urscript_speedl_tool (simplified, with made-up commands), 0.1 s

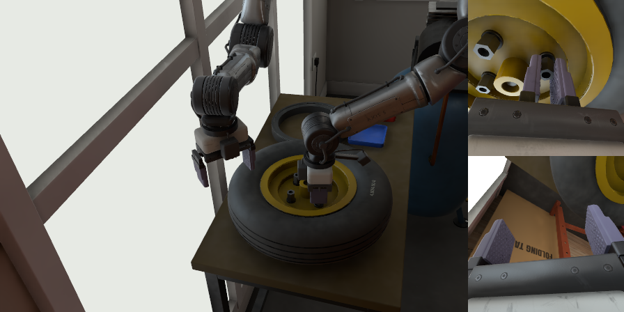R -72 572 742, 0 100 0, 90 0 43, 94. L 130 722 811, 0 100 0, -11 0 -99, 16. Camera 837, -6 59 81, 100 10 0

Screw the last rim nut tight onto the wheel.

right: speedl(in_tool([-0.001, 0.000, 0.000, 0.00, 0.00, 0.00]), a=5)
right: rq_move(1)
left: speedl(in_tool([0.000, 0.000, 0.000, 0.01, 0.01, 2.23]), a=5)
left: rq_move(255)
